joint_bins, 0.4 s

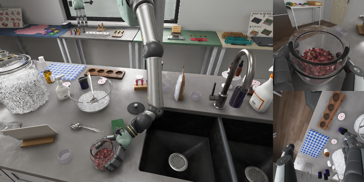R joints 130 18 -104 117 -71 33 100, 410 -29 1296, 0 0 -100, 0 100 0, 126, tips 0 -75 145, 23 74 147, 0 74 147, -23 74 147. L joints 12 63 -88 32 53 4 -151, 441 791 941, 90 26 -35, 27 -96 -2, 101, tips 0 58 146, 23 -58 146, 0 -60 147, -23 -61 147. Torso joints 931. Base. Camera 403 1208 1597, -22 -76 -62, -95 30 -3

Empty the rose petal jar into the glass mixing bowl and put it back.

128 129 128 129 128 128 129 255 128 128 128 128 128 128 128 128 128 128 128 128 131 147 123 158 128 118 121 173 128 128 128 128 128 128 128 128 128 128 128 128 128 128 128 128
